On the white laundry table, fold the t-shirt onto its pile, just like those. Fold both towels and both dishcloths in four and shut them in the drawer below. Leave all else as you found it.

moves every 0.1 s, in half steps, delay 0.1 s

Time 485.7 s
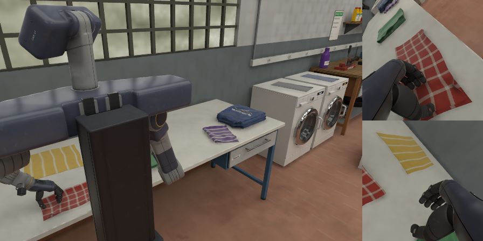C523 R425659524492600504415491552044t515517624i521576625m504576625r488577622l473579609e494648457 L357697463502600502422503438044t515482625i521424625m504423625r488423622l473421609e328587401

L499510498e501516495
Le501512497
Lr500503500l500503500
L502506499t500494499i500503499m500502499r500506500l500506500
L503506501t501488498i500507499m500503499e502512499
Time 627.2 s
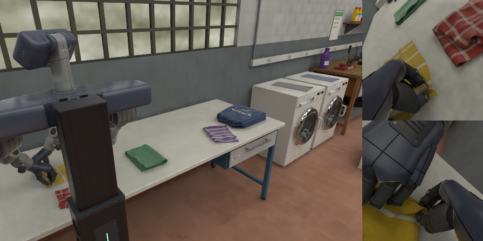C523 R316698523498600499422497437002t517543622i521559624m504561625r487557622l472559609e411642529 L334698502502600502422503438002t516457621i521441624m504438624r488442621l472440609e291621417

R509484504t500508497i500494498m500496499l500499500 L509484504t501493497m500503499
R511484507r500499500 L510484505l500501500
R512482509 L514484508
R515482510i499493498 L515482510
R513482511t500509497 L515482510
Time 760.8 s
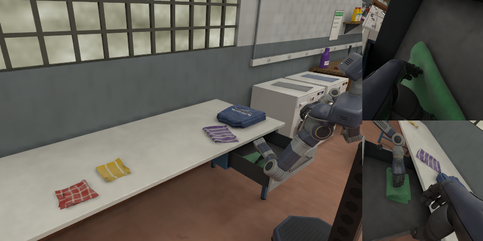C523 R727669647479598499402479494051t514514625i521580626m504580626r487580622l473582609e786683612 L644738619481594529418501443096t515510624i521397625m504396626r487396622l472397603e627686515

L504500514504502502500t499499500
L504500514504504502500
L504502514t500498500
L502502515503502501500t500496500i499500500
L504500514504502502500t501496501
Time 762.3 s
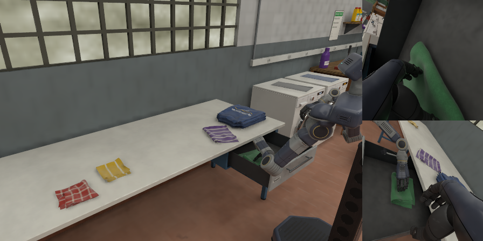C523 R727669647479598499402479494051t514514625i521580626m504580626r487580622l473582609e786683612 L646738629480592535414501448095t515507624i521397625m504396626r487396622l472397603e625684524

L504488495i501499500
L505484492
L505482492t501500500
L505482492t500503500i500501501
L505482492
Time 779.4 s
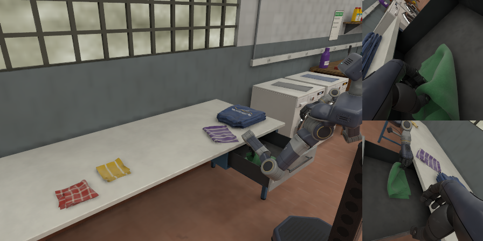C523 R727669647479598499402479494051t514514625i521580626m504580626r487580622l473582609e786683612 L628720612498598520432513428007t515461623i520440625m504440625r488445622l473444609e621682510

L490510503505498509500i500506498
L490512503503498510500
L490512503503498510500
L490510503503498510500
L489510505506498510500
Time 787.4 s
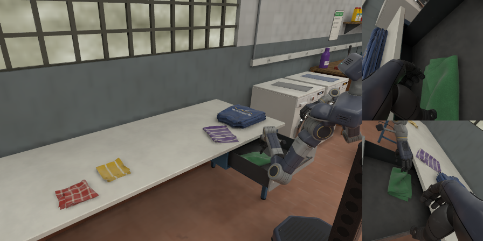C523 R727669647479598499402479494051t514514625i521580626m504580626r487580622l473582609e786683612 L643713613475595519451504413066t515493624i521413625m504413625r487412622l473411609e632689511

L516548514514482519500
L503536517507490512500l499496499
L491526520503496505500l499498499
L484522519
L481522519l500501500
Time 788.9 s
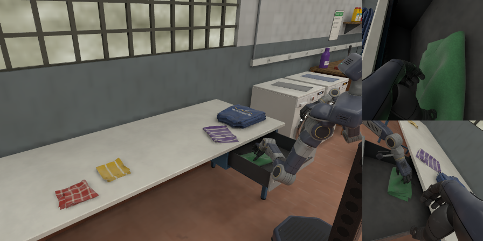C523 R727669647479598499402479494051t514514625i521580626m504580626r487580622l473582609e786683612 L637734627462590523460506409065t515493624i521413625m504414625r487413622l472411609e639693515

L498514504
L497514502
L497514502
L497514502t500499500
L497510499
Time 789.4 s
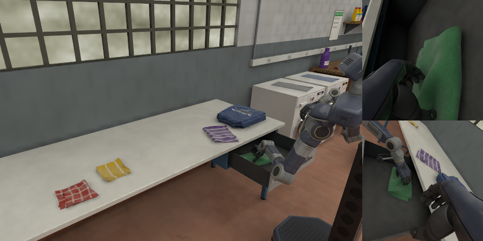C523 R727669647479598499402479494051t514514625i521580626m504580626r487580622l473582609e786683612 L636738628462590523460506409065t515493624i521414625m504414625r487413622l472411609e639693516

hold
hold
L500504500t501502500i500498500m500498500r500498500l501500500
L501504502t501504500i500496500m500496500r500496500l500497499
L502504503t502505500i500495500l500496499
L502504503500502500500t502504501i500494500l500498500
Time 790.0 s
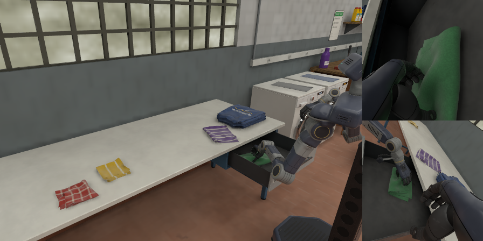C523 R727669647479598499402479494051t514514625i521580626m504580626r487580622l473582609e786683612 L636739628462590523460506409067t514495624i521413625m504412625r487411622l473411609e639693517

L501504502t502505501i501492500m500497500r500497500l500497499
L501504502t502505500
L502506503497500499500t503507500i501492500m500496500r500496500l500496498
L502506503t503509499i500491499m501495500r500495500l500496498
L501504502500502500500t503508499
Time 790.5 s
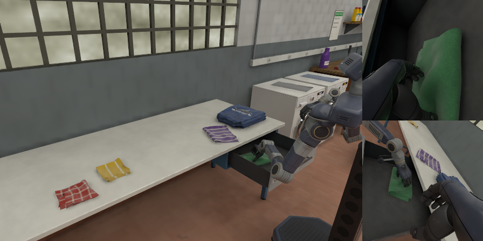C523 R727669647479598499402479494051t514514625i521580626m504580626r487580622l473582609e786683612 L637739630462590522459505409079t514500625i521405626m503407625r487406622l472405607e637692518

L503506501t503509499i500493499m500495500r500496500l500497499
L503506501t503508499i501495499m500497500
L501504502t503509498i501495499m500496500r500496500l500497499
L500504500
L500506500t504508497i501495498m500496500r500496500l500497498
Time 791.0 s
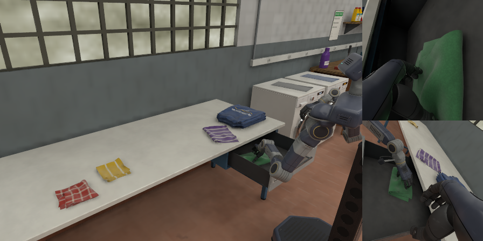C523 R727669647479598499402479494051t514514625i521580626m504580626r487580622l473582609e786683612 L637739631462590523458505409095t514509624i521397625m504400625r487400622l472401605e637692520

L501504502498500501500
L503504501t504506497i501496498m500496500r500496500l499496498
L503504501
L503504501t504502499i501494498l499496498
Lt504500500
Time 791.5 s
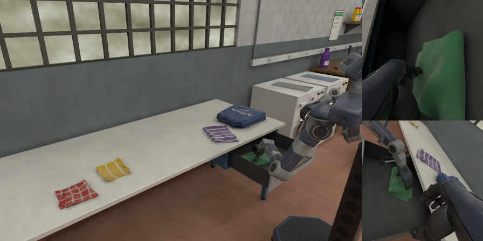C523 R727669647479598499402479494051t514514625i521580626m504580626r487580622l473582609e786683612 L638739632461590522458504409096t516516621i521396625m504395625r487394622l472398603e636692521

Lt504498501
Lt505498501i500497499
Lt505497501
Lt503496501i500499500
Lt502496501i500501500
Lt502495502i500502501
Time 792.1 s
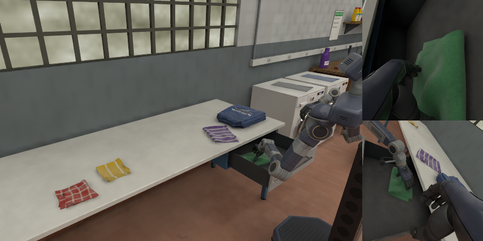C523 R727669647479598499402479494051t514514625i521580626m504580626r487580622l473582609e786683612 L638739632461590522458504409096t518515621i521391623m504394625r487394622l472396603e636692522

Lt503495502
Lt503494502i500503501
Lt503492502i500505502m500501500r500501500l500501500
L500500496506502494500t503492502
L499496494514502492500t500491503i500507502m500502500r500502500
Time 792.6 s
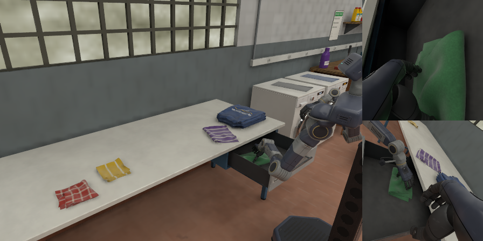C523 R727669647479598499402479494051t514514625i521580626m504580626r487580622l473582609e786683612 L638739632462590522458504409096t517511623i521393624m504395625r487394622l472397603e636692522

L498496492514500492500t498492502i500504501m500499500r500506500l500503502
L498500489t498487503i500506502m500502501r500507500l501504503
L495502489505498497500t500477502i500509502m500505500
L495502489t502466500i500516503m500510501
L497502490503500498500t503465497i500516502m500509500
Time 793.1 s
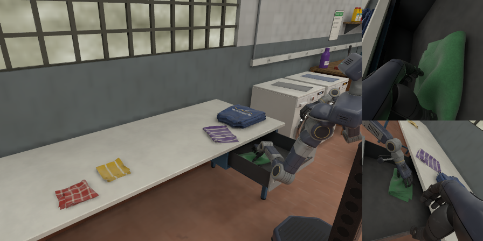C523 R727669647479598499402479494051t514514625i521580626m504580626r487580622l473582609e786683612 L637738630466589529459513410076t513494626i521405627m504399626r487402622l473402606e638693516

L497502490503500498500t504474495i500514500m500509500r500503500l500502501
L497502488505498497500t503480492i500520495m500518498r500511500l500508503
L497502488t501496497i500512496m500514499r500518500l500516503
L498502492498500501500t500499500i500511497m500516499r500519500l500517502
L499502498491500505500t500506503i500503500m500508500r500517500l500516500
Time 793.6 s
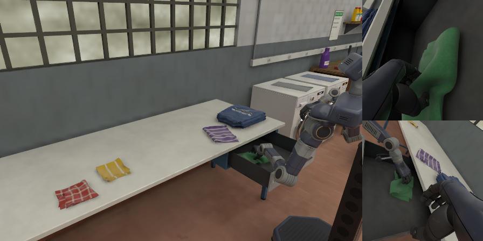C523 R727669647479598499402479494051t514514625i521580626m504580626r487580622l473582609e786683612 L636738628467589531460516410022t516461620i521429625m504420625r487416622l473416609e641694512

L500504500490500506500t500507503i500501500m500504500
L500506500490500506500m500502500r500507500l500507500
L502506499488500507500t500508501i500497500m500499500r501500500l500500501
L500506500488500507500t500517502i500490501m500493500r500491500l499491501
L499506498t500524502i501484501m500488501r500487500l500486500
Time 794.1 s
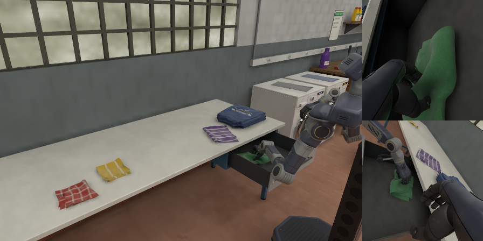C523 R727669647479598499402479494051t514514625i521580626m504580626r487580622l473582609e786683612 L636739628462590522459505409027t515469623i520430625m504425625r488429622l473427610e639693516

L499506498496498500500t500522501i501484500m500489500r500487500l500486499
Lt501518500i501487500r500491500
Lt502513499i501490500m500498500
Lt502507499i501495500m500503500r500501500
Lt503510499i501490499m500498500r500497500l500498499
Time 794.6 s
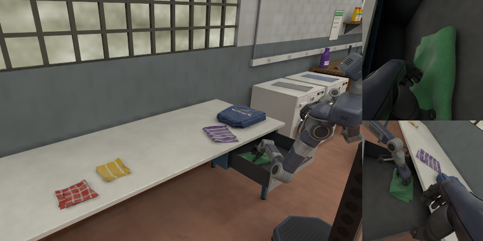C523 R727669647479598499402479494051t514514625i521580626m504580626r487580622l473582609e786683612 L636739628460590520460502409065t514494624i520415625m504413625r487414622l472411609e638693518

L502506499t503508500i501491500m500499500r500498500l500499500
L503506501498502501500t503510500i502487500m500494500r500495500l500497499
L503506501t502507500i502491500m500496500l500499500
L503506501t502509500i502490499m500493500r500495500l500497499
L504506502i502491498m500494500l500496498
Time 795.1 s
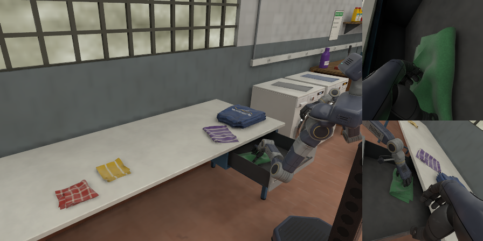C523 R727669647479598499402479494051t514514625i521580626m504580626r487580622l473582609e786683612 L636739629460590520459502409078t515501624i521407626m504409625r487409622l472409609e637692519

L504506502t502508499i501489498m500494500r500496500l500495498
L503506501t502507498i501489498m500497500r500496500l500495498
L503506501t502506499m500499500
L501506502498502501500t502506499i502493499m500499500r500496499l500496498
L502506503
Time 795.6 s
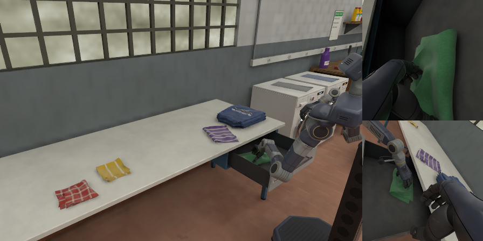C523 R727669647479598499402479494051t514514625i521580626m504580626r487580622l473582609e786683612 L637739630460590520459502409093t515508624i521398624m504402625r487403622l472403606e637692520

Lt502504499i502495499m500498500r500497500l500498499
L503506501t502504499m500498500r500498500l499497499
L504506502497500499500
L504506502t502504499i502494498m500497500r500497500l500497499
L503506501t502503499m500499500r500499500l500499500
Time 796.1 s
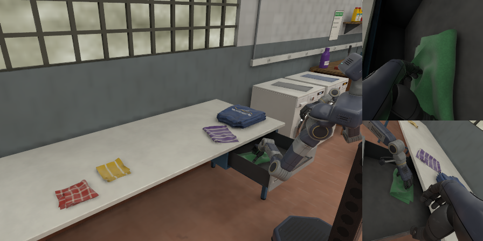C523 R727669647479598499402479494051t514514625i521580626m504580626r487580622l473582609e786683612 L637739631460590519458501409096t515510623i521397625m504400625r487399621l472400605e636692522

L503506501t502504498i502493497m500497500r500497500l500498499
L504506502498502501500t501502499i502495498m500501500r500501500l500499500
L504506502t501505498i502492497m500496500r500496500l500497498
L503506501t502503499i502495498
L503506501t503502499i502497499
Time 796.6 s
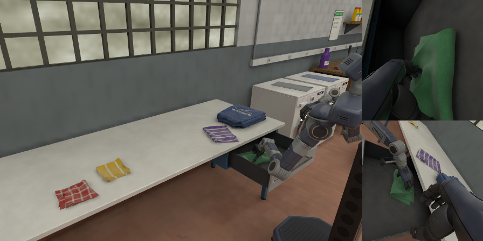C523 R727669647479598499402479494051t514514625i521580626m504580626r487580622l473582609e786683612 L638739632460590519458500409096t516512622i521393623m504396625r487395622l472397603e636691523

Lt502500500i501501500
Lt502498500i501504502l500501501
Li501506502
Lt502497501i501507503l500499500
L498506497t499496501i501507502
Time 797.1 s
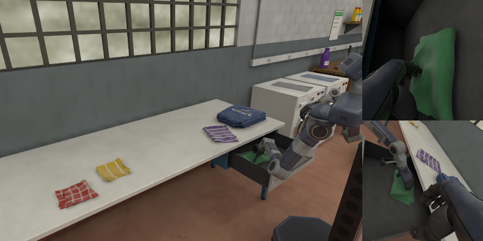C523 R727669647479598499402479494051t514514625i521580626m504580626r487580622l473582609e786683612 L638739633460590519457501410096t517511622i521396624m504394625r487394622l472397603e635691523

Li501508502
Li501508502
Lt503499501i501507502
Lt499498500i501507502
Lt503499500i501508502
Lt503499500
Lt499499500
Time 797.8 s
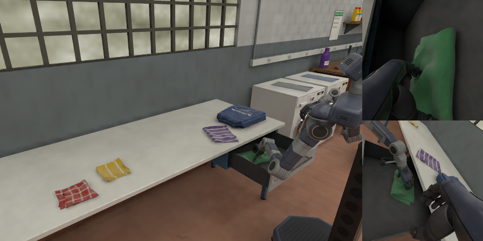C523 R727669647479598499402479494051t514514625i521580626m504580626r487580622l473582609e786683612 L638739633460590520457501410096t516509622i521401626m504394625r487394622l472397603e635691523

Lt502499500
Lt498499500
Lt502499501
Lt498498501
Lt503499501
Lt500499500i502505501
Lt504499500
Lt501499500
Lt503499500
Lt499499500
Lt502499500
Lt499499500
Lt502499500
Lt498499500
Lt502499501i502506501
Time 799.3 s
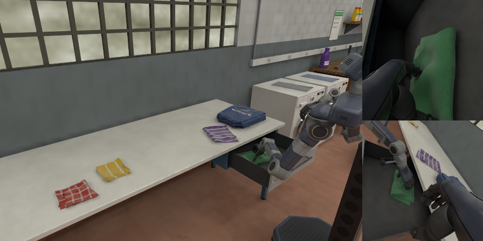C523 R727669647479598499402479494051t514514625i521580626m504580626r487580622l473582609e786683612 L638739633460590520457501410096t515508622i521401626m504394625r487394622l472397603e635691523

Lt498499501
Lt503499501
Lt500499500
Lt504499500i501506501
hold
Lt500499500
Lt502499500i501507502
Lt499499500
L499506494t502499500
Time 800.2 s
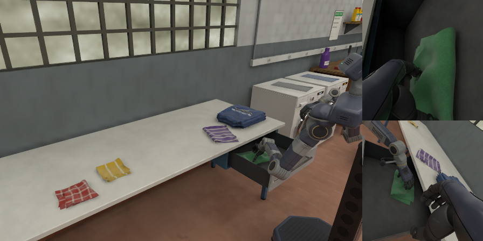C523 R727669647479598499402479494051t514514625i521580626m504580626r487580622l473582609e786683612 L638739633460590520457501410095t516508622i521403626m504394625r487394622l472397603e635691523

L499506491499498498500t499499500i502505501
L503506482497496495500t502500501
L506506475495494491500t499499500i502503500
L509506473494492490500t503500500i502502500
L511506472493492492500t501500500
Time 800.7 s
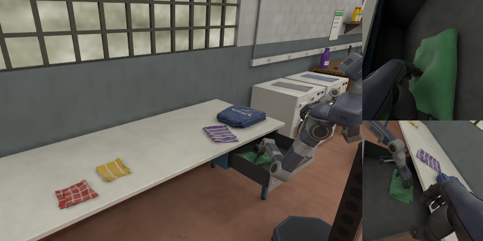C523 R727669647479598499402479494051t514514625i521580626m504580626r487580622l473582609e786683612 L639739630464592518461502408093t514507623i521404627m504394625r487394622l472397603e637692521

L512506474493494492500t504500500e509504488
L510506475494494490500t501500500
L509506473494492490500t503500500i501503501
L511506472494492490500t500499500
L511506472494494490500t503500500i501504501
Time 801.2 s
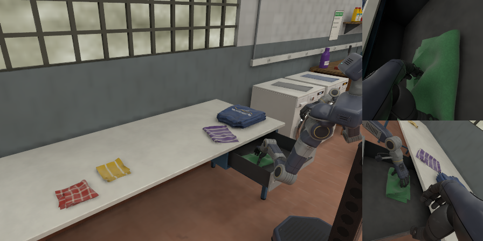C523 R727669647479598499402479494051t514514625i521580626m504580626r487580622l473582609e786683612 L642739623471595512467502405095t515508622i521402626m504394625r487394622l472397603e641694517

L512506474494494490500t499499500
L510506475494494490500t503500501
L509506473493494488500t499499500
L509506473493492488500t503500500
L511506472493492488500t501500500i501503501
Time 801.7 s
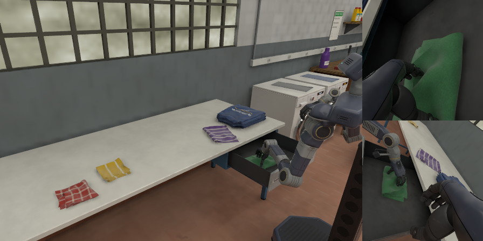C523 R727669647479598499402479494051t514514625i521580626m504580626r487580622l473582609e786683612 L645739617480598507473501404094t514507623i521403626m504394625r487394622l472397603e647696513

L511506472494494490500t503501500
L511508472495494489500t499500500
L510508475495494489500t503500500i501503500
L509506476495494491500t500499500i501503500e525504492
L509508476495494491500t503500500i501502500e522502489
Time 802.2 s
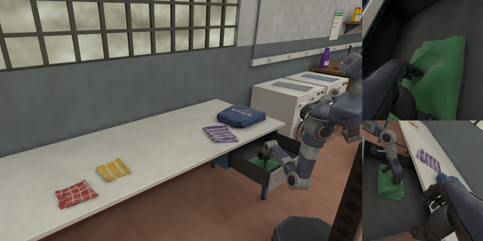C523 R727669647479598499402479494051t514514625i521580626m504580626r487580622l473582609e786683612 L648739611490599503480501402095t515508623i521402626m504394625r487394622l472397603e657698509

L509506476495494491500t499500500e519502489
L509506476495494491500t503500500i500503501e509500488
L509506476496494493500t499500500i500504501m500501500e497498483
L508506474496496493500t503500500i500505501e485496479
L507506477496496493500t499500500m500502501e484494482
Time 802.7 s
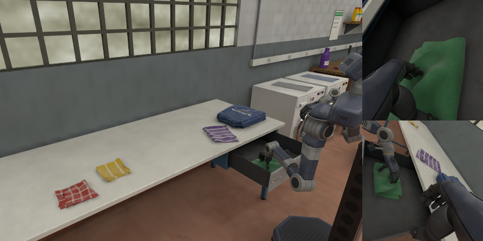C523 R727669647479598499402479494051t514514625i521580626m504580626r487580622l473582609e786683612 L650739606497600501486500401095t515508623i521401626m504393625r487394622l472397603e660698505

L505506485497498495500t503500500m500502501
Lt499500500i500505501
L501508495t502500500
Lt499499500
L500504496t502500500i501505501
L500496496t499499500
L500486496t502500500
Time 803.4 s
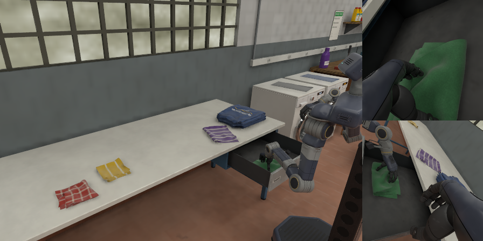C523 R727669647479598499402479494051t514514625i521580626m504580626r487580622l473582609e786683612 L651739604500600500487500401094t516508622i521403626m504394625r487394622l472397603e657697502

L500480496t498500500i500504501
L501478497t500503501m500499500
L502476499t495503501i500496500
L498474497500502500500t500499502i500493499m500504500r500505500l500502501
L482470490500510500500t501493502i500496499m500501500r500508500l500505503e496502509
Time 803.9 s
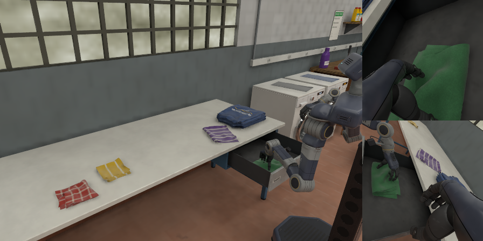C523 R727669647479598499402479494051t514514625i521580626m504580626r487580622l473582609e786683612 L651734604500600499487499401095t514510623i521406627m504395626r487394622l472397603e659698504

L470464485500518500500t502498501i500496499r500504500l500502501e472498508
L467460485500522500500t501496500i500501499m500504500r500505500l500503501e448490503
L468460486502522499500t500492500i500507499m500510500r500505500l500503501e434484500
L467460485502520499500i500508499m500511499l500505503
L467462485500520500500t500493499i500509499m500511499r500509500l500509504
